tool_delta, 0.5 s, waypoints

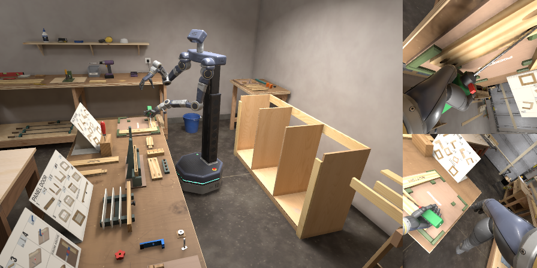R -495 619 2336, 0 100 0, -86 0 -50, 96, tips 15 -12 123, 21 106 124, 4 106 125, -13 107 122, -28 104 102. L -506 824 2194, -95 -13 -29, 21 -94 -26, 0, tips 16 -36 119, 20 -51 123, 5 -43 120, -12 -48 119, -29 -65 109. Base. Camera 924, 1 42 91, 100 -3 0

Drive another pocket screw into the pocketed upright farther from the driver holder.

R502501500500500500500 L521494502502498501500t504475489i500517493m500500500r500500500l502501500 B500500500
